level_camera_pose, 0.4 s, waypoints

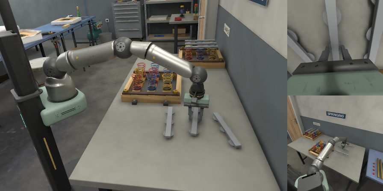R 213 605 850, 0 100 0, -97 0 26, 39. Base. Camera 628, -3 48 88, 100 6 0
R553651462500600500403500526039 B500500500

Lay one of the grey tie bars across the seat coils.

R553651462500600500403500526000
